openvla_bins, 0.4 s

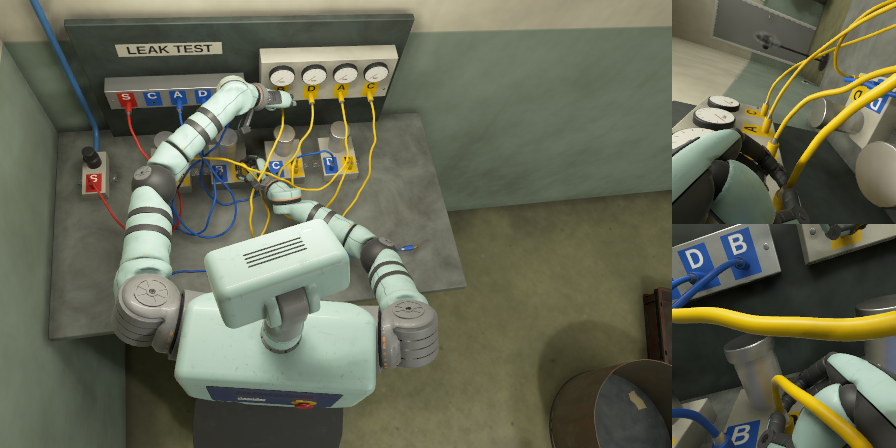R -273 -155 1437, -92 -2 39, 20 -88 42, 0, tips 17 29 88, 16 44 90, 5 38 53. L -142 -315 1380, -2 -7 100, -99 17 -1, 0, tips 17 -29 89, 16 -44 91, 5 -38 53. Base. Camera 1340, 14 -41 -90

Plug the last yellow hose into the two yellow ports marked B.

128 128 118 127 128 128 0 128 128 128 128 128 128 128 128 128 132 135 121 128 128 128 0 128 128 128 128 128 128 128 128 128 128 128 128
